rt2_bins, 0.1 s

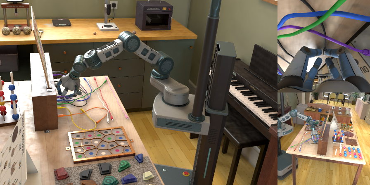R 690 83 28, 46 -20 -86, 89 10 45, 22, tips 0 -21 158, 21 0 157, 0 21 157, -21 0 158. Base. Camera 37 1670 925, 12 -88 -45, -98 -17 7

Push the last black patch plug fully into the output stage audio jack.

0 124 125 128 123 132 121 219 128 128 128 128 128 128 128 128 128 128 128 128 128 128 128
